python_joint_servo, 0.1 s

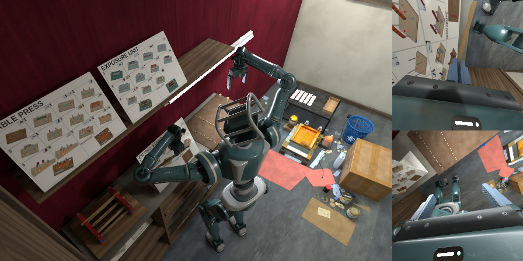R joints 162 35 -129 83 -38 109 -143, 372 -238 498, 0 0 -100, 0 -100 0, 110. L joints 104 70 -85 135 -74 100 -14, 305 255 223, -1 2 -100, -99 -17 0, 5. Torso joints 422. Base. Camera -525 638 1430, 57 -36 -74, -55 -84 -1
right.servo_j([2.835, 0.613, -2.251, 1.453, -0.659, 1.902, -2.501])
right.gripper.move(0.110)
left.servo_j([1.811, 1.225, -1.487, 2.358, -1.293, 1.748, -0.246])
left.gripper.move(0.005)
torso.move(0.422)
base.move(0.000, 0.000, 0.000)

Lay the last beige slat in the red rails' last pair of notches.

right.servo_j([2.835, 0.613, -2.251, 1.454, -0.660, 1.902, -2.501])
left.servo_j([1.787, 1.486, -1.465, 2.356, -1.333, 1.801, -0.474])
left.gripper.move(0.000)
